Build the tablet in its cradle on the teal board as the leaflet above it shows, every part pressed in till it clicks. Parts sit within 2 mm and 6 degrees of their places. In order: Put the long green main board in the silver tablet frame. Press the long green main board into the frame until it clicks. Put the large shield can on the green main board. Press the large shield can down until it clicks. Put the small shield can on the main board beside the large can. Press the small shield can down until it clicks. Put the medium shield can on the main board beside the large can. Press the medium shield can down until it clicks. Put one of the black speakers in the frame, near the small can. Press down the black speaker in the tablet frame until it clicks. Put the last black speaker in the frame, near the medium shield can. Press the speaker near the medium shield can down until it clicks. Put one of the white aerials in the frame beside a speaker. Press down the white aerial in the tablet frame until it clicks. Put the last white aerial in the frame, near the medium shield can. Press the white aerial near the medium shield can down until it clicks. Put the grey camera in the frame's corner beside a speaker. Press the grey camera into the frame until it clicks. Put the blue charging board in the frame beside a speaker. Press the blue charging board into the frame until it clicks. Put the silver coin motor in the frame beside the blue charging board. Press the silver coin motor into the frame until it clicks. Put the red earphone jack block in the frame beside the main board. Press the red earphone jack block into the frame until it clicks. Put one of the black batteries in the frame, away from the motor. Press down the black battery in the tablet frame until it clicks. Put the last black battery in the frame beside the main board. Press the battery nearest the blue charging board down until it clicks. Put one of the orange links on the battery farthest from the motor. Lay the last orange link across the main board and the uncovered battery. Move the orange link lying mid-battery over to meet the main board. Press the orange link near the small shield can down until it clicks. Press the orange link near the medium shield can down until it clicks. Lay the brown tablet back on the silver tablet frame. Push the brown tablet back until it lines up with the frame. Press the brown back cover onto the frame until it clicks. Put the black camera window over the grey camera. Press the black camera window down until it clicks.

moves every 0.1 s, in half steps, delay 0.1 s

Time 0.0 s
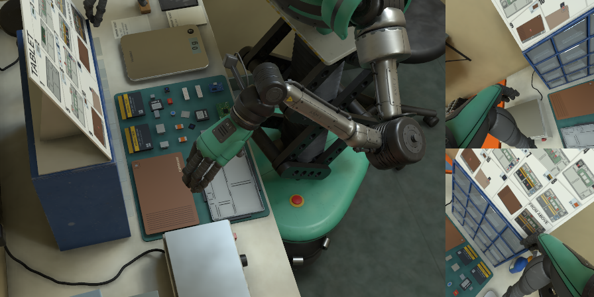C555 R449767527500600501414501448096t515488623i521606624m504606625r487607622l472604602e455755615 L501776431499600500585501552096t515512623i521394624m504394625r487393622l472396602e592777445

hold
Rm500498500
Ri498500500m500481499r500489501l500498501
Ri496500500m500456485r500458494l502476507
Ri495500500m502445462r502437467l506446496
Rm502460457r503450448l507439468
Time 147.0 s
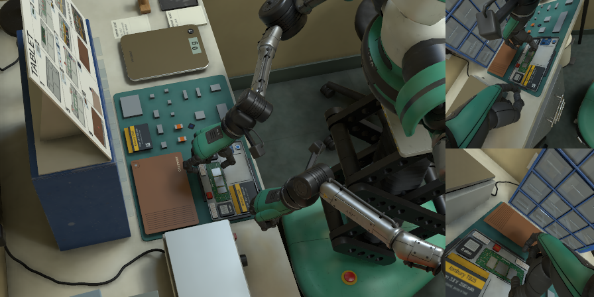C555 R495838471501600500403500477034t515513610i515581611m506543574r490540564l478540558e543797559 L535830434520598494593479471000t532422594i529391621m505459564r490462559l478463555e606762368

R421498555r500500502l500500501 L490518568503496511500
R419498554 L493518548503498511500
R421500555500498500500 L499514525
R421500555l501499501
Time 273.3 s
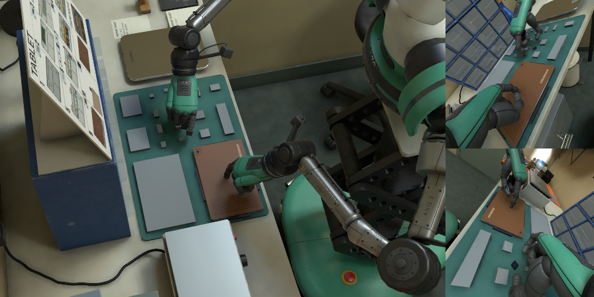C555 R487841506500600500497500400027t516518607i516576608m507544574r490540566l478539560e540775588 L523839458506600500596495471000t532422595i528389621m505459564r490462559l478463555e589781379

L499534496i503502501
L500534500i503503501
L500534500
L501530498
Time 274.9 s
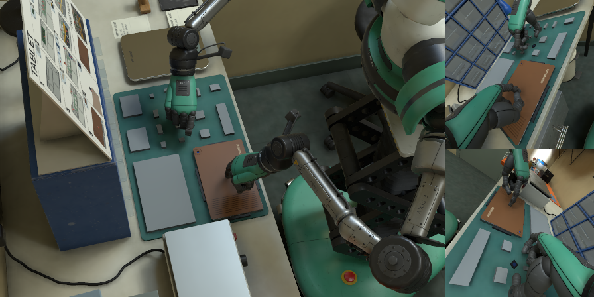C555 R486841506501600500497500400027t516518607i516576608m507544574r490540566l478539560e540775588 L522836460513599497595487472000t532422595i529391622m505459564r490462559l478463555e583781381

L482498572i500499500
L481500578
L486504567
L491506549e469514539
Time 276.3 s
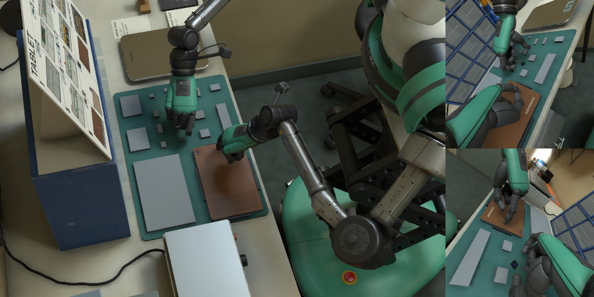C555 R487842506501600500497500400027t516518607i516576608m507544574r490540566l478539560e540775588 L518838478513599497595487471000t532422595i529390622m505459564r490462559l478463555e571788395

L500488494498498499500
L510486465498494499500
L522490434501490498500
L533494411501488498500i500501500
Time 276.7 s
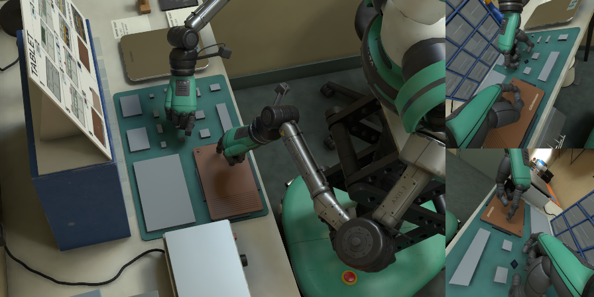C555 R486842506501600499497499400027t516518607i516576608m507544574r490540566l478539560e540775588 L520835471513599497596486475000t532422595i528390621m505459564r490462559l478463555e575786390

L536498400500488500500
L534502397500488500500
L533504401500490500500e577442440
L527506418500490500500
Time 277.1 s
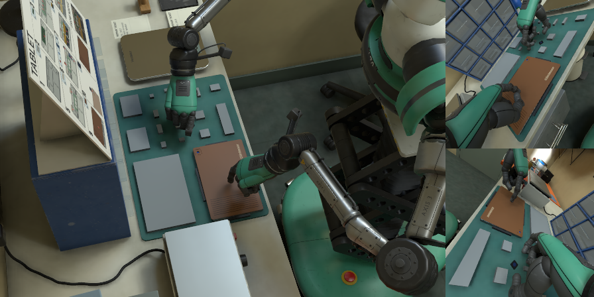C555 R487842506501600500497500400027t516518607i516576608m507544574r490540566l478539560e540775588 L528836447513599498598487484000t532422595i528391621m505459564r490462559l478463555e592776375

L521508439501488498500
L513510468
L505512491
L502510501
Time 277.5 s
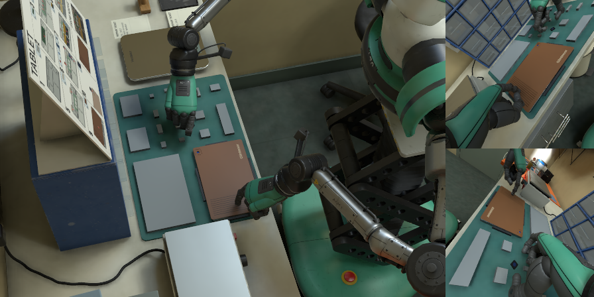C555 R486842506501600500497500400027t516518607i516576608m507544574r490540566l478539560e540775588 L530837442514599499598486489000t532422595i528391621m505459564r490462559l478463555e598771372

L504506501
Li501499500
L504504501
Li502501500
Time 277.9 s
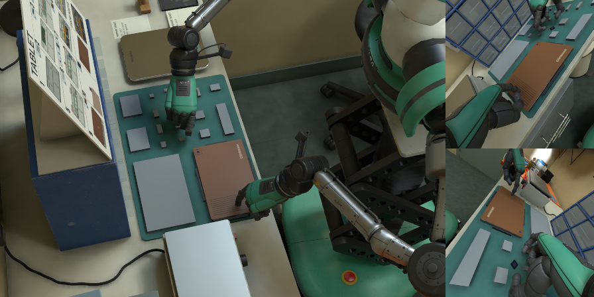C555 R487842506501600500497500400027t516518607i516576608m507544574r490540566l478539560e540775588 L530838442513599499599487489000t532422595i528389621m505459564r490462559l478463555e599771372

hold
Li502502501
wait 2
L501496502
L498488508499502498500
L481488538498510499500
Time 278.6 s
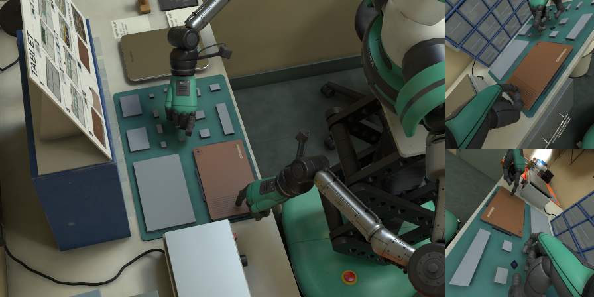C555 R486842506501600500497500400027t516518607i516576608m507544574r490540566l478539560e540775588 L530837442513599499598487489000t532422595i530390622m505459564r490462559l478463555e598771372

L466492570500518500500i499500500
L463498575500524500500
L467502561500522500500
L482510535500514500500
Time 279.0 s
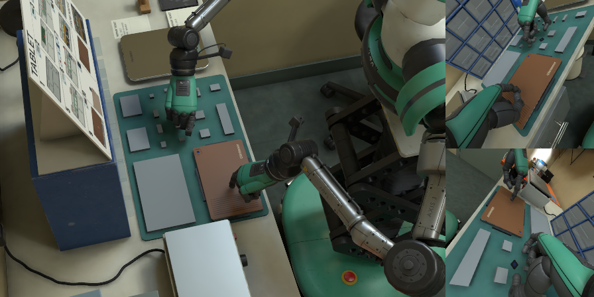C555 R486842506501600500497500400027t516518607i516576608m507544574r490540566l478539560e540775588 L523836456513599497596486474000t532422595i529390622m505459564r490462559l478463555e587780379

L495512511
L502508501
hold
hold
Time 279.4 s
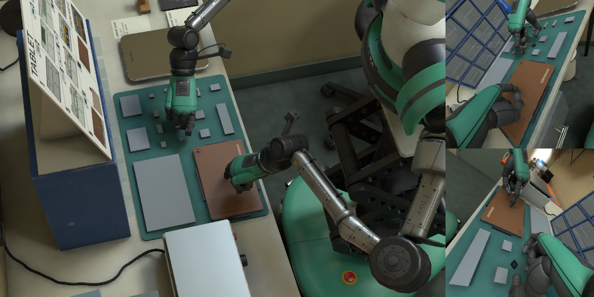C555 R487841506500600500497500400027t516518607i516576608m507544574r490540566l478539560e540775588 L523837457513599497595487472000t532422595i529390621m505459564r490462559l478463555e586781380

hold
L502514499
L502524499
L505532497e499504504
L505538497i501500499
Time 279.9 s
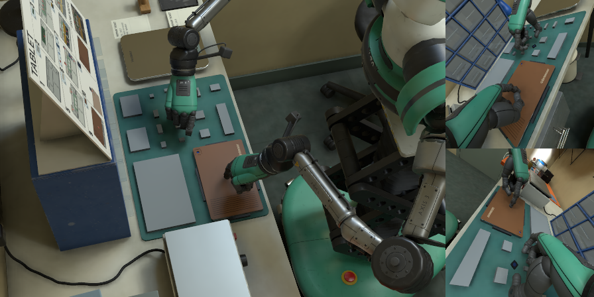C555 R487841506500600500497500400027t516518607i516576608m507544574r490540566l478539560e540775588 L522838458510599498595490472000t532422595i528390622m505459564r490462559l478463555e587781380

L503538497
L501532496i502500500
L501514496i502499500
L501496498i503498500
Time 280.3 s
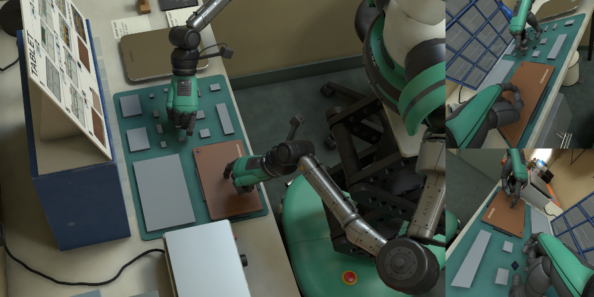C555 R487841506500600500497500400027t516518607i516576608m507544574r490540566l478539560e540775588 L523839458507600499596493471000t532422595i528390620m505459564r490462559l478463555e588780379

L498494499i502500501
Li501502501
hold
hold
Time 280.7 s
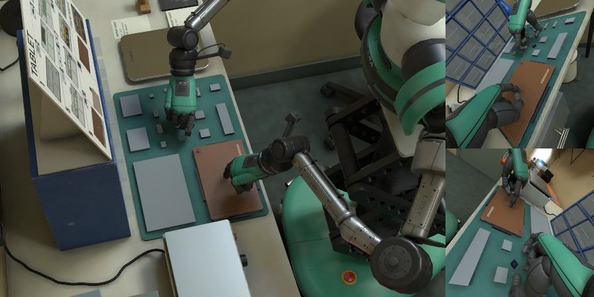C555 R486842506501600500497500400027t516518607i516576608m507544574r490540566l478539560e540775588 L522838458512599497595488472000t532422595i530389621m505459564r490462559l478463555e586780380

R500492500t501503499i500497499 L501490498i500502501
R500488500t502509500i501491500 L501478496
R500496500t501504500i500499500 L509468482498502493500i499501501
R502508501t500502499i500499499m500500498r500500498l500500498 L520464464495504486500
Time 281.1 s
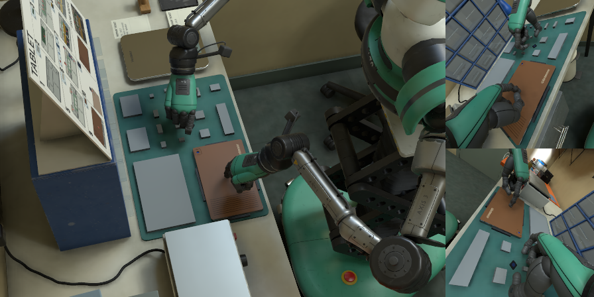C555 R486840506501600500497500400019t517524607i517570608m507544574r490540566l478539560e540775589 L523834456515599496595485472000t532422595i530391622m505459564r490462559l478463555e586778379

R502510499t500500499i501496500m499500500r500501500l501500500 L527468445495506482500i499499500
Ri501495500r500500501 L533476439495506482500
Rt500503500i500495500r500500501l500500501 L529482446494504484500
Rt500504500i500497500m500500501 L521486460494504484500
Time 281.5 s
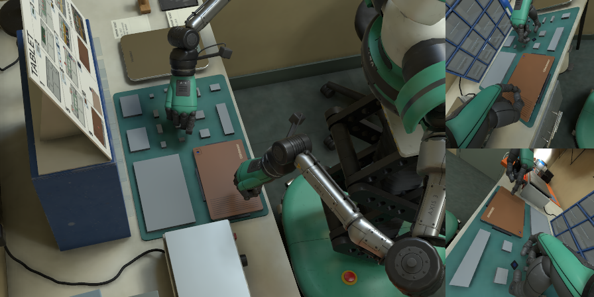C555 R487842505501600500497500400017t517524606i518568608m506544574r490540566l479539559e540775588 L529829445525597492592474469000t532422595i529390622m505459564r490462559l478463555e592771373

Ri500498500 L510492478
Rt500501500i500499500
Rt500501500i500497499m500500499r500500498l501500499
Ri500499500m500501500r499500500l501500500
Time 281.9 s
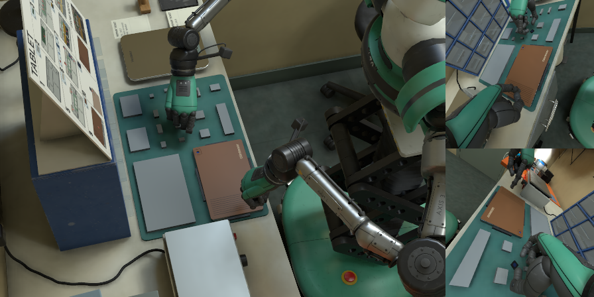C555 R487842505501600500497500400012t517527606i517565608m506543574r490540566l479539559e540775588 L531827441530595490589468468000t532422595i529390622m505459564r490462559l478463555e593769372

R500502500i500498500m500501500r499500500
R501512502500496500500t501501500i500501500m500500501r500500501
R502522501500494500500
R502522501i500501500 L500500500501500498500
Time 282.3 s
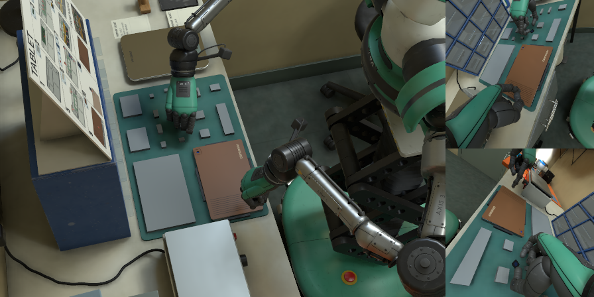C555 R487845506501600500500500400011t518529606i518565607m506543574r490540566l479539560e540776587 L531827441530595490589468468000t532422595i529390622m505459564r490462559l478463555e593769372

R500514500499498502500
R500506500
R500502500
hold
hold
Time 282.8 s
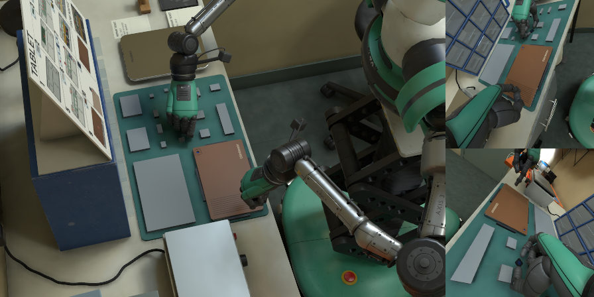C555 R487846506500600499500499400011t518529606i518565607m506543574r490540566l479539560e541777587 L531827441531595490589468468000t532422595i529390622m505459564r490462559l478463555e592769372

Rt500505500i501495500
hold
Ri500495500
Ri500495500
hold
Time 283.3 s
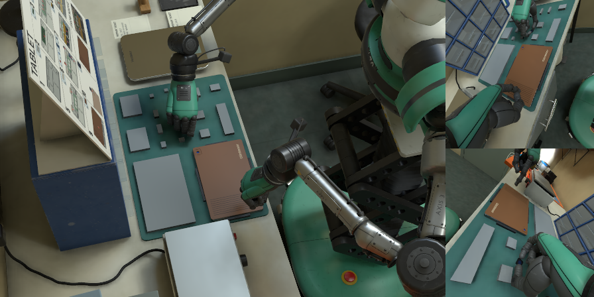C555 R487846506500600499500499400003t518534606i518560608m506543574r490540566l479539560e541777587 L531827441531595490589468468000t532422595i529390622m505459564r490462559l478463555e592769372

Rt500498500i500499500
Rt500500499i500498499m500500499r500500499l500500499
Rt500503498i501496498m500500497r500500497l500500497
R500498500m500500497
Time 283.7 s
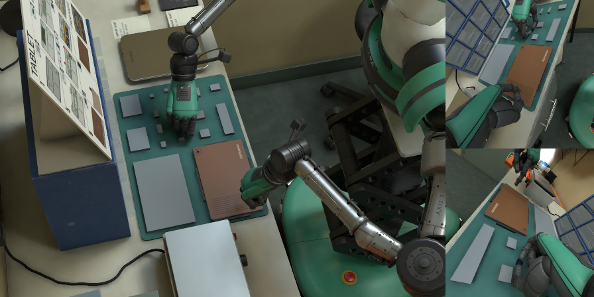C555 R487846506500600499500499400004t518533606i518559607m506543573r490540565l479539558e541777587 L531827441531595490589468468000t532422595i529390622m505459564r490462559l478463555e592769372

R500494500m500500497r500500497l501500497
R500482500t500503499m500500497r500500497l501501498
R500470500m500500497l501501498
R500470500m500500497r500500497l500500498
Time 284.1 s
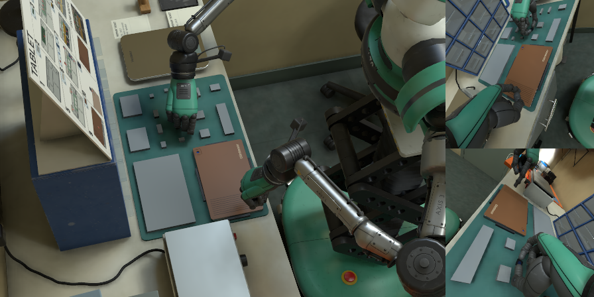C555 R487843506500600499500499400003t518533606i519559608m506543569r490540561l479540555e541776588 L531827441531595490589468468000t532422595i529390622m505459564r490462559l478463555e592769372

hold
Rm500500497r500501498l500501498
hold
hold
R503492488500516500500m500501499r500501499
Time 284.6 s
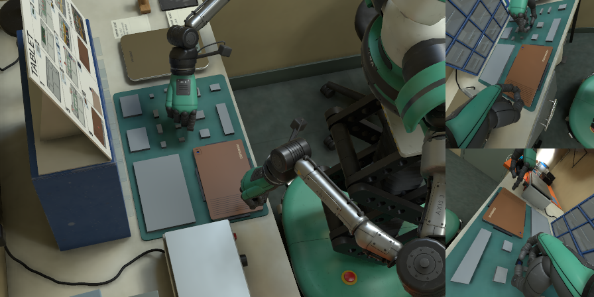C555 R487841506500600499500499400003t518533606i519559608m506543565r490541559l479541553e540775588 L531827441531595490589468468000t532422595i529390622m505459564r490462559l478463555e592769372

R504486476500534500500
R507488469500552500500
R510492463501564498500e500486508
R511494460500570500500e496494499
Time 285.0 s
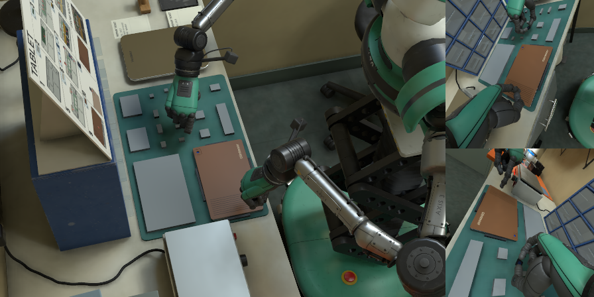C555 R488839501500600500472500404004t518533606i519559608m506544565r490541558l479541553e541773590 L531827441531595490589468468000t532422595i529390622m505459564r490462559l478463555e592769372

R510496457500572500500e497512487
R512500458500572500500
R509502459500572500500
R509506459499572502500
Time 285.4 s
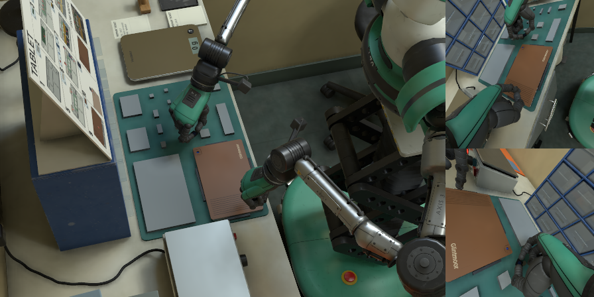C555 R490838492501600500428501430004t518533606i519559608m506544565r490541558l479541553e540778585 L531827441531595490589468468000t532422595i529390622m505459564r490462559l478463555e592769373

R511508461501570502500
R508510471502560501500
R505514483502546501500
R502510492502526501500
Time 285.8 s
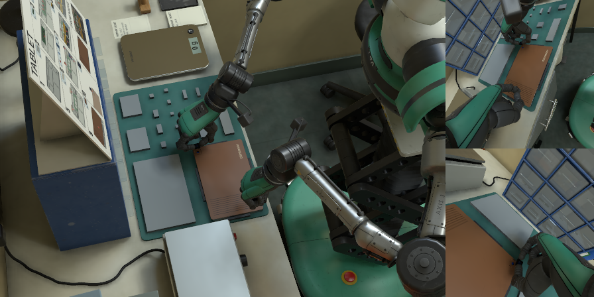C555 R491840485500600500405500470004t518533606i519559608m506544565r490541558l479541553e539787574 L531827441531595490589468468000t532422595i529390622m505459564r490462559l478463555e592769373

hold
hold
hold
R502506501
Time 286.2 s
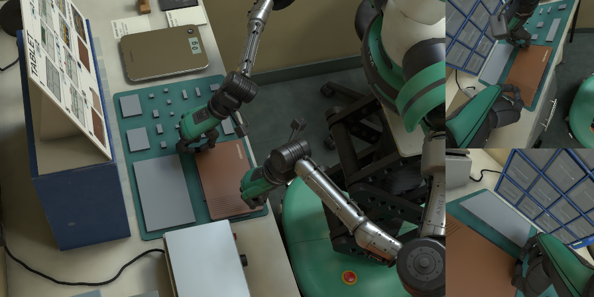C555 R492841484500600500403500477004t518533606i519559608m506544565r490541558l479541553e539787572 L531827441531595490589468468000t532422595i529390622m505459564r490462559l478463555e592769373

R502512501e498498499
R502512501
R500506500
R500504500
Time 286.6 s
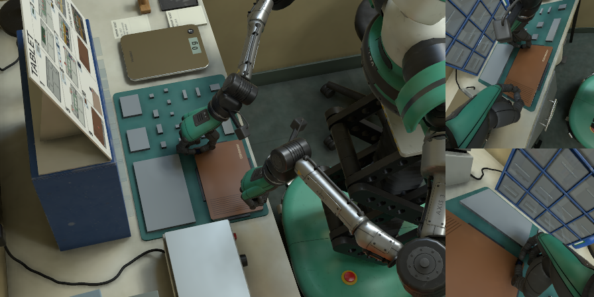C555 R492843484500600501403500477004t518533606i519559608m506544565r490541558l479541553e539787572 L531827441531595490589468468000t532422595i529390622m505459564r490462559l478463555e592769373

hold
hold
R500500500500494500500
R500500500500488500500
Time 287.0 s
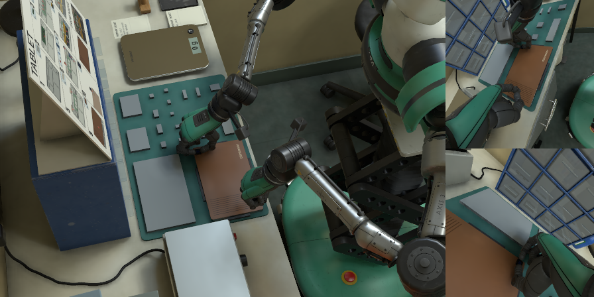C555 R492843484500600501403500476004t518533606i519559608m506544565r490541558l479541553e539787573 L531827441531595490589468468000t532422595i529390622m505459564r490462559l478463555e592769373

R500502500500486500500
R500500500498486499500t501504498r499501499
R500500500498490499500
R500500500500496500500
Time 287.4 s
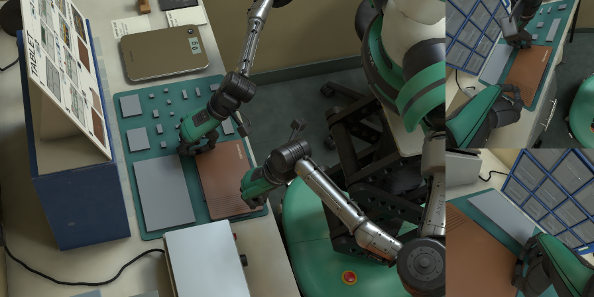C555 R492843484500600500406500466004t518533606i519559608m506544565r490542558l479541553e539786575 L531827441531595490589468468000t532422595i529390622m505459564r490462559l478463555e592769373

hold
hold
Rt500502499i500498500
Rt501500500i500499500
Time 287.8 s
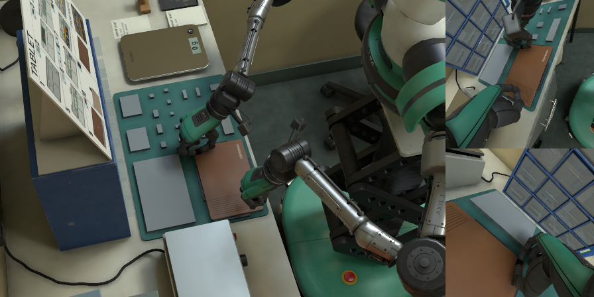C555 R492843484500600500406500466004t518533606i519559608m506544565r490542557l479541553e539786575 L531827441531595490589468468000t532422595i529390622m505459564r490462559l478463555e592769373

Rt500499500i500501500
Rt500498500i500502500
Rt500497500i500503500
R499498502t500496500i500505500r500500501
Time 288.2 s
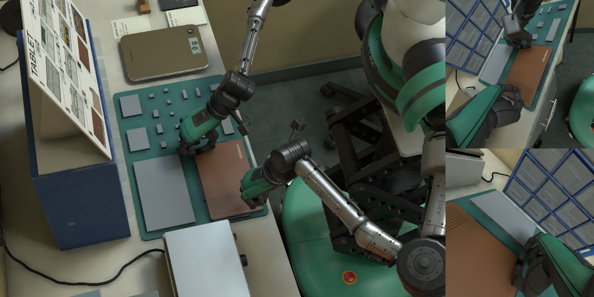C555 R492843484500600500406500466007t518531606i519561608m506544565r490542557l479541553e539786575 L531827441531595490589468468000t532422595i529390622m505459564r490462559l478463555e592769373

R499492502
R500486500i499503500m500499505r500500503l500500502
R500482500t499500500m500499507r500500504l500500503
R501478504m500499507l500499503 L499498504
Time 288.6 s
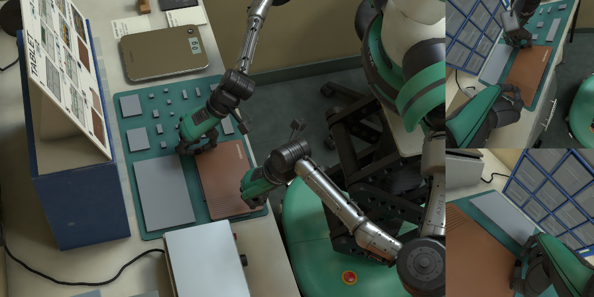C555 R492842484500600500406500466011t518528606i518565608m506544567r490542560l478541554e539786575 L531827441531595490589468468000t532422595i529390622m505459564r490462559l478463555e592769373

R500470529500502500500m500500505l500500503 L483500524501498504500
R499462558500504500500r500500502l500500502 L464502548502498509500
R499458581r500500502l500500502e518466569 L453502566502498509500e438532537
R500460591501504498500r500500502e524458577 L447500573502498509500e432530544
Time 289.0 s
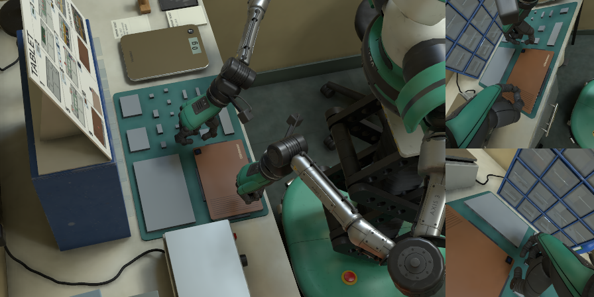C555 R492835492500600500405500468011t517529606i518565608m506543574r490542563l478541557e541781585 L526828448527596491591471469000t532422595i529390622m505459564r490462559l478463555e584774377

R499462595501504498500 L444502574503496511500
R499462595500504500500r500499501l501499501 L444504574503496511500
R501462596500504500500 L446508574503498511500
R501464596501504498500r500499501 L447510571503498511500
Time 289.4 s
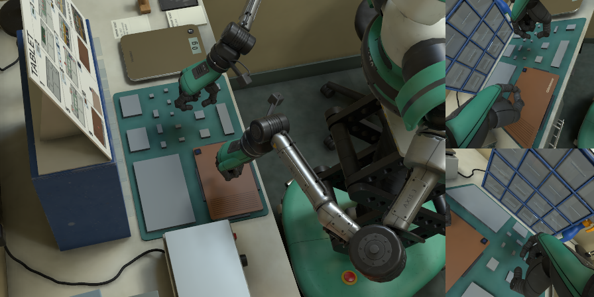C555 R491827513500600500404500470011t517529606i518565608m506543574r490541565l478540559e550772601 L514828464521597494593478471000t532422595i529390622m505459564r490462559l478463555e571781389

R500468598501504498500r500499501 L457514559503496511500
R501470596500504500500l500500501 L470518542503496511500
R501478579500504500500 L486514521
R501486558501504498500
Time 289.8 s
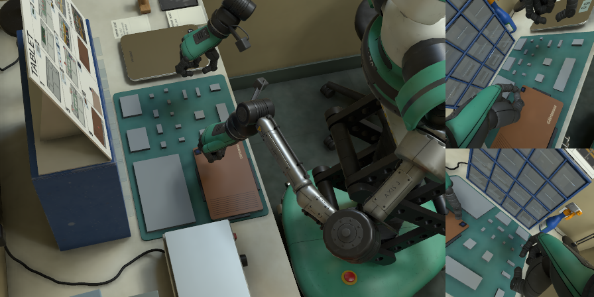C555 R492820533500600500404500473011t517529606i518565608m506543574r490540566l478539560e562762613 L506832475515599496595485472000t532422595i529390622m505459564r490462559l478463555e566785397

R500494531 L500500500501500502500
R499500510500502500500
R499500502
hold
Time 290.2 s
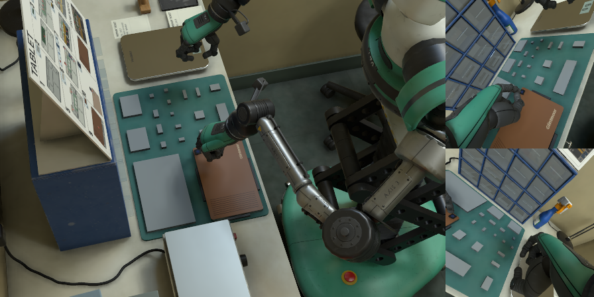C555 R492819539500600500403500475011t517529606i518565608m506543574r490540566l478539560e565760614 L506832476514599496595486472000t532422595i529390622m505459564r490462559l478463555e566785397

L500500500
L501512502500494500500
L503522505500490500500
L503524505500492500500
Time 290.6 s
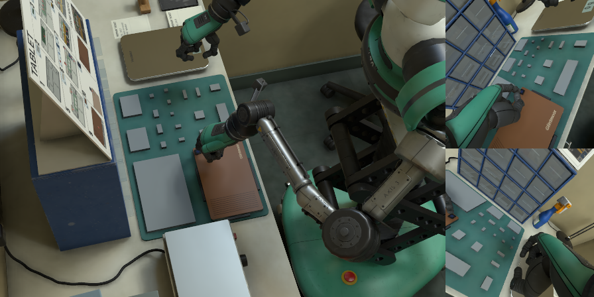C555 R492819539500600500403500475011t517529606i518565608m506543574r490540566l478539560e565760614 L506835476514599497596486477000t532422595i529390622m505459564r490462559l478463555e566786398

R500500500 L500518500
L499510498500506500500
L498504493500512500500e501490490
L498502491500514500500i501500499
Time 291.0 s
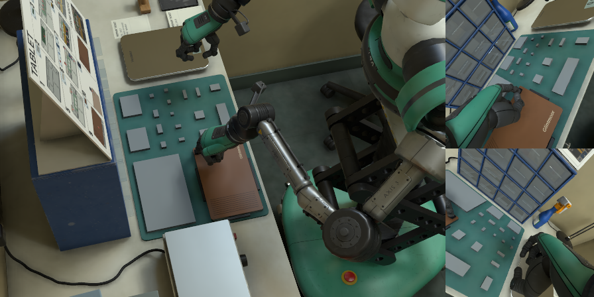C555 R492819539500600500403500475011t517529606i518565608m506543574r490540566l478539560e565760614 L505837476513599497595487473000t532422595i528390622m505459564r490462559l478463555e567786397

L496502493500512500500
L497502497501508498500
L501500498
L502494499i500501500
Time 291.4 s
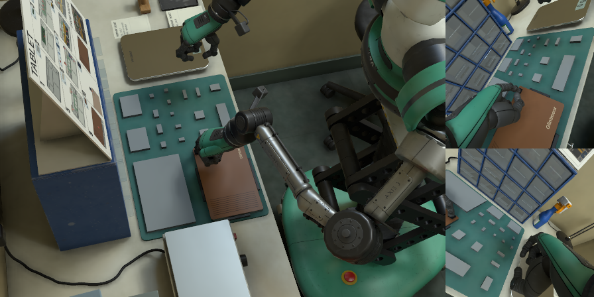C555 R492819539500600500403500475011t517529606i518565608m506543574r490540566l478539560e565760614 L505837475513599497594487467000t532422595i529390621m505459564r490462559l478463555e567785396

L500488500
L499478502498494499500
L503472505498490499500i500499501
L503480505500492500500
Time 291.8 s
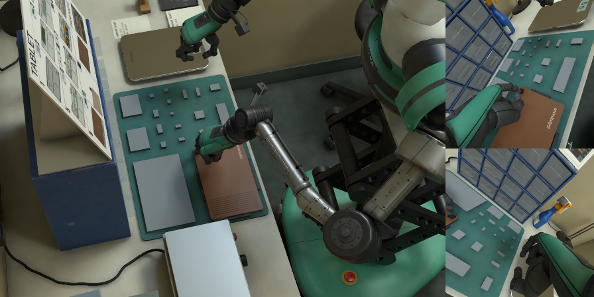C555 R492819539500600500403500475011t517529606i518565608m506543574r490540566l478539560e565760614 L505833475514599496595486471000t532422595i529390621m505459564r490462559l478463555e566784396

hold
hold
hold
L500512500
L502526501
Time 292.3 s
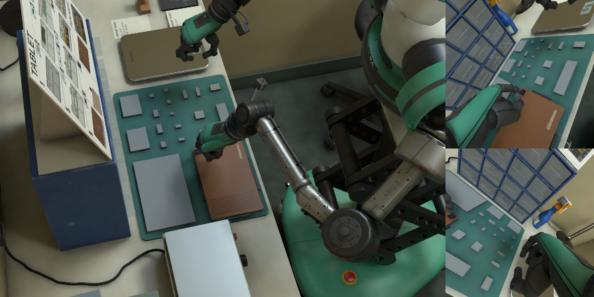C555 R492819539500600500403500475011t517529606i518565608m506543574r490540566l478539560e565760614 L505832476514599497595486472000t532422595i529390622m505459564r490462559l478463555e566785397

L502526501
L502518501
L500510500
Li500499499
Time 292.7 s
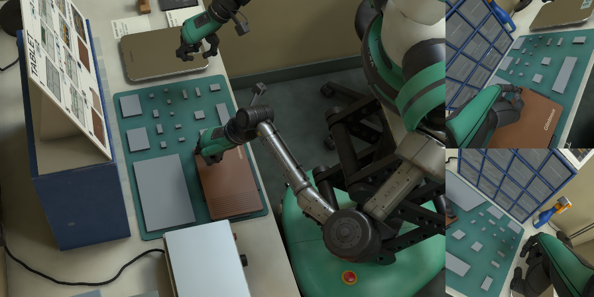C555 R492819539500600500403500475011t517529606i518565608m506543574r490540566l478539560e565760614 L505837476513599497595487472000t532422595i529390622m505459564r490462559l478463555e567786397

L501504498498500499500
hold
L500504500i500501500
L502512499
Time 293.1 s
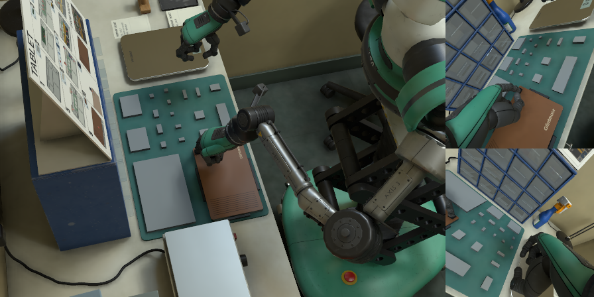C555 R492819539500600500403500475011t517529606i518565608m506543574r490540566l478539560e565760614 L505837476513599497595487472000t532422595i529389621m505459564r490462559l478463555e567786397

L502520499i500502500
L503528497
L503532497i500502501
L505532497i500502501
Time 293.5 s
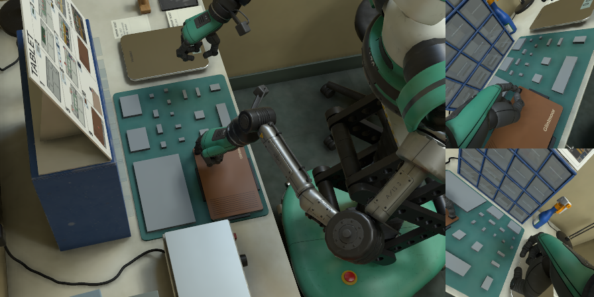C555 R492819539500600500403500475011t517529606i518565608m506543574r490540566l478539560e565760614 L505838476509600498596491472000t532422595i529388620m505459564r490462559l478463555e568787397

L503526497i500505502
L501508496i500506503
L499492496i500507504
L499492498e484486506
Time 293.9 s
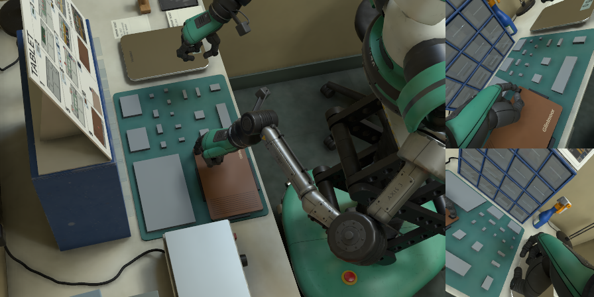C555 R492819539500600500403500475011t517529606i518565608m506543574r490540566l478539560e565760614 L505838476510599498595489472000t532422595i529388620m505459564r490462559l478463555e568787397

L501496498
hold
hold
L512480480i499502501
